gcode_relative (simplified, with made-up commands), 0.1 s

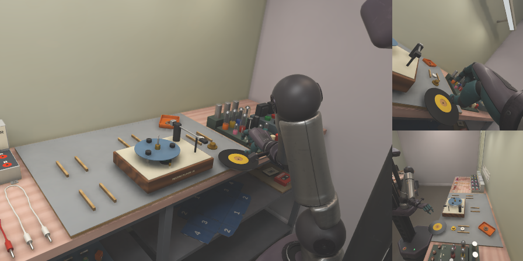R 472 -206 147, 66 -27 -71, 67 -22 71, 26, tips 15 19 124, 15 75 126, 6 43 74, -10 40 66, -21 39 60. Base. Camera -115 644 637, 65 -64 -41, -66 -74 11

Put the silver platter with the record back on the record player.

G91 G1 X-5.3 Y-5.5 Z-8.6 A-1.1 B-1.7 C1.3 S25.9
